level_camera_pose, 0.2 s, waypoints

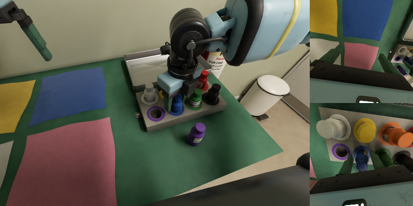R 62 327 259, 0 100 -1, 79 1 61, 50. L -303 168 258, 0 100 0, 98 0 21, 110. Base. Head -12 52. Camera 389, 0 79 62, 100 0 0
R516582315500600499579501561050 L424542315500600500598500521110 B500500500 E500500

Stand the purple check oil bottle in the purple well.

R516575315500600499579501561050 L424542314
